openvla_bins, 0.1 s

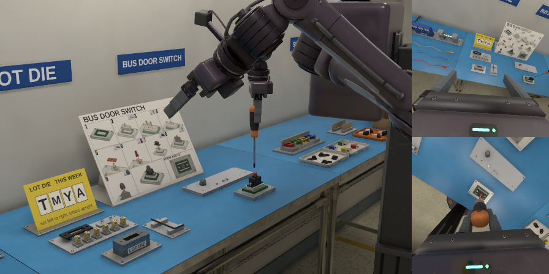R 161 -61 1577, 0 96 26, 1 -26 96, 31. L -28 -71 956, -55 48 68, 59 -36 73, 110. Base. Camera 1510, 0 -97 -26

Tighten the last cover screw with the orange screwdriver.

126 131 127 128 91 118 50 128 128 128 128 128 128 255 128 128 128
